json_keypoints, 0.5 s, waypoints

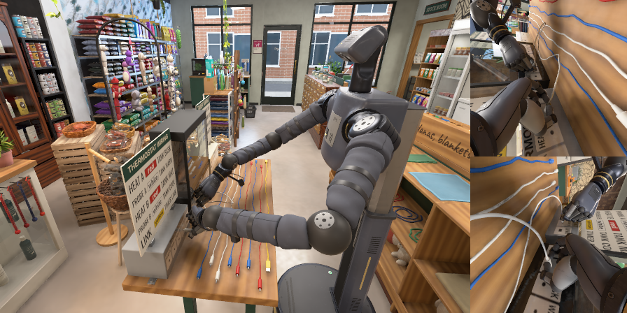R 642 82 926, 70 0 -71, 0 100 0, 1, tips 21 35 106, 19 58 107, 7 45 62, -10 43 56, -22 41 51. L 626 257 926, 67 0 -75, 1 100 0, 2, tips 20 -35 103, 18 -59 106, 7 -45 63, -10 -43 56, -22 -42 51. Base. Camera 388 901 1526, 10 -91 -41, -99 -11 0
{"right": {"points": [557.9, 81.0, 1011.2, 642.2, 71.0, 925.8, 642.1, 92.1, 925.8], "thumb": [20.7, 35.3, 105.9], "index": [18.9, 57.7, 106.9], "middle": [6.7, 45.1, 62.4], "ring": [-10.0, 43.3, 55.8], "little": [-21.7, 41.4, 51.3]}, "left": {"points": [546.0, 256.9, 1015.0, 626.1, 267.4, 925.6, 625.9, 245.8, 925.5], "thumb": [20.2, -35.5, 103.3], "index": [18.5, -59.1, 105.8], "middle": [6.7, -45.1, 62.6], "ring": [-10.1, -42.7, 55.6], "little": [-21.8, -41.6, 50.6]}, "base": [0.0, 0.0, 0.000]}

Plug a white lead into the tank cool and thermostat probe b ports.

{"right": {"points": [566.1, 76.7, 1008.7, 650.4, 66.3, 923.3, 650.4, 86.3, 923.3], "thumb": [20.7, 56.2, 92.8], "index": [23.1, 37.9, 94.2], "middle": [6.7, 44.7, 62.6], "ring": [-10.3, 42.8, 56.0], "little": [-20.9, 40.2, 52.7]}, "left": {"points": [551.0, 256.0, 1011.7, 631.1, 265.8, 922.4, 631.0, 245.8, 922.3], "thumb": [19.2, -37.6, 103.7], "index": [18.5, -57.1, 105.6], "middle": [6.7, -44.1, 67.6], "ring": [-10.2, -41.8, 60.0], "little": [-21.1, -40.6, 54.6]}, "base": [-0.3, 0.0, -0.001]}
